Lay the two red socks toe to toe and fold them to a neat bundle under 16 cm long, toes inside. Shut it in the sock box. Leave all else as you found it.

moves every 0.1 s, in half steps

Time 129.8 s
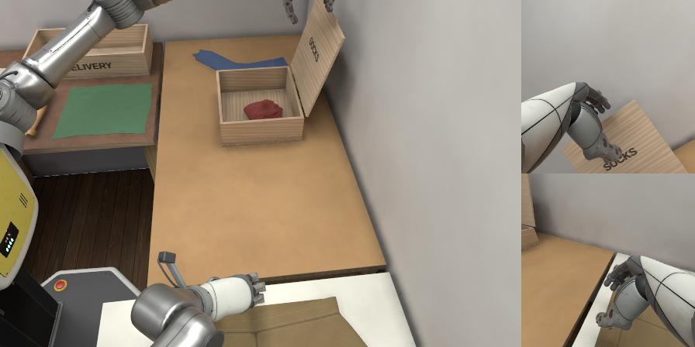C550 R486692336493588546599500515053t513516634i525585635m506585635r489586631e419632235 L535624494539592504408539489076t511495634i525403635m507403635r488403631e407619494

L562496506503498483500
L551504506502498482500
L536506507503500483500
L525504505502500489500
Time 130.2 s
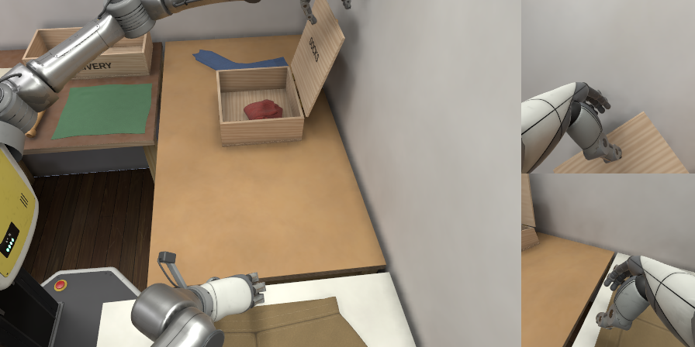C550 R485692336493588546599500515053t513516634i525585635m506585635r489586631e419632235 L546624495548588505413548490076t511495634i525403635m507403635r488403631e415622489

L514502503
hold
L497500499501500497500
hold
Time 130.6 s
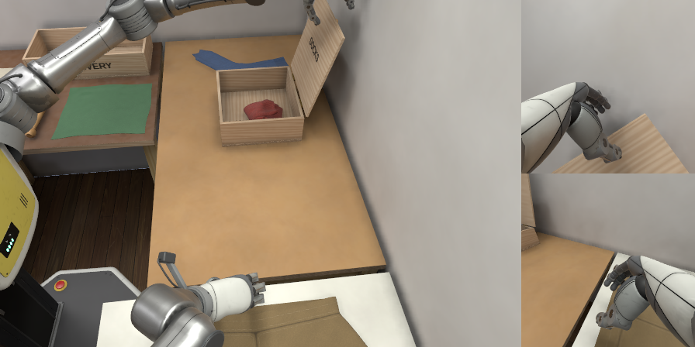C550 R485692336493588546599500515053t513516634i525585635m506585635r489586631e419632235 L547625495550587505414550490076t511495634i525403635m507403635r488403631e416623487

hold
L499516498
L501540497
L503566501
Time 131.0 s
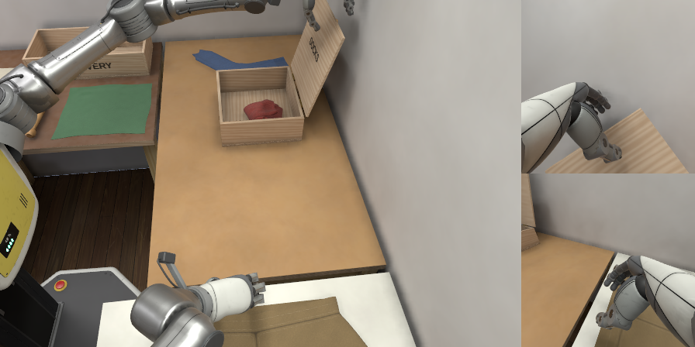C550 R485692336493588546599500515053t513516634i525585635m506585635r489586631e419632235 L548631495550587506414550490076t511495634i525403635m507403635r488403631e416625489

L497578502e492536520
L471562496
L438532492
L414502489
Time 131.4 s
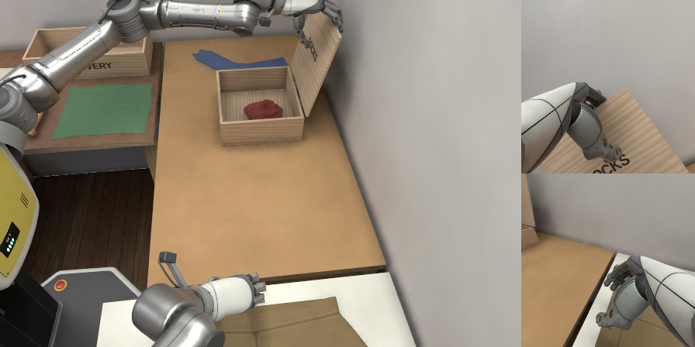C550 R486692336493588546599500515053t513516634i525585635m506585635r489586631e419632235 L540642494550586506414550490077t511495634i525402635m507403635r488403631e408631498

L404490488500500500500
L402494488i500502501
L402508488e418492542
L404520488e417494538
